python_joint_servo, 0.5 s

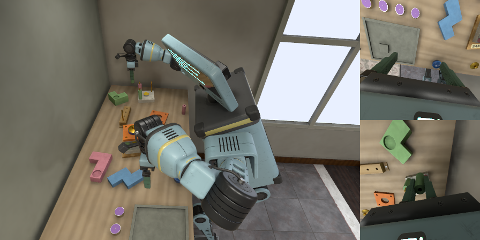R joints 129 49 -86 50 88 -100 -10, 615 -507 976, 1 0 -100, 20 -98 0, 22. L joints 15 124 38 126 127 -85 50, 365 296 1057, 0 0 -100, 0 -100 0, 110. Torso joints 359. Base. Camera 275 786 1717, 0 -77 -64, -100 -5 7
right.servo_j([2.248, 0.857, -1.507, 0.879, 1.535, -1.752, -0.182])
right.gripper.move(0.022)
left.servo_j([0.256, 2.164, 0.663, 2.203, 2.214, -1.475, 0.881])
left.gripper.move(0.110)
torso.move(0.359)
base.move(0.000, 0.000, 0.000)

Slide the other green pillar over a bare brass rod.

right.servo_j([2.334, 1.173, -1.501, 1.297, 1.583, -1.861, -0.073])
right.gripper.move(0.014)
left.servo_j([0.258, 2.164, 0.663, 2.202, 2.215, -1.477, 0.880])
